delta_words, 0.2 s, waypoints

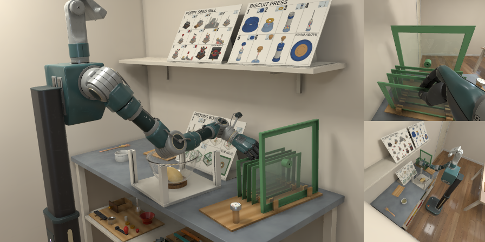R 320 543 1563, 63 77 11, 39 -19 -90, 1, tips 15 36 124, 20 52 124, 4 53 125, -13 53 122, -28 55 109. Base. Camera 710, -1 23 97, 100 5 0

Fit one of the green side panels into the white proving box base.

R right 1 up 6 tipaway 0 close 1t501508497i500498499m500500500r500497499l500498500 B500500500
